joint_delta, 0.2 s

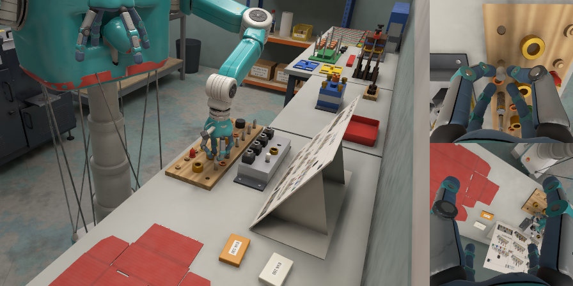R joints 95 59 -61 103 110 -104 -22, 416 -199 1242, 0 0 -100, 0 100 0, 126, tips 0 -73 123, 72 0 123, 0 72 123, -72 0 123. L joints 71 34 -91 93 -105 68 -42, 422 118 872, 0 0 -100, -48 -88 0, 25, tips 0 19 123, 19 0 123, 0 -19 123, -19 0 123. Torso joints 546. Base. Camera 1009 -571 1434, -57 65 -50, 73 68 6

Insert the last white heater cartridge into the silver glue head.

L489489494483490489496492t500495500i495500500m500505500r505500500 B500500500
